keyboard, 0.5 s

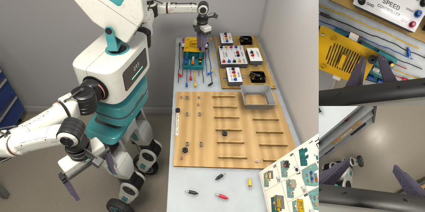R -262 764 445, 0 100 0, -74 0 -68, 128. L 210 891 1448, 0 100 0, 45 0 -89, 36. Base. Camera 993, -4 69 72, 100 6 0

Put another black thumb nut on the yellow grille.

L> a1 r13 s3 q1
